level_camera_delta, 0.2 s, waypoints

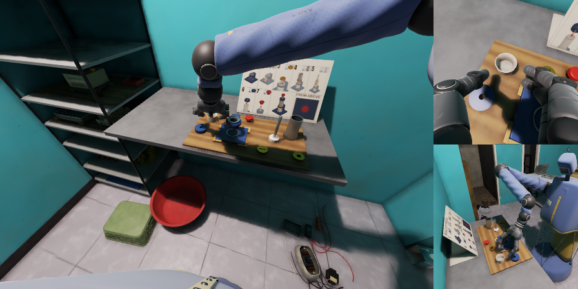R -25 393 642, -1 74 67, 100 0 2, 66, tips 0 -45 176, 15 44 178, -15 44 178. Base. Camera 471, 0 68 74, 100 0 0

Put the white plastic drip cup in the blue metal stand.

R500502506500500500501t500500500i500500500m500500500 B499500500
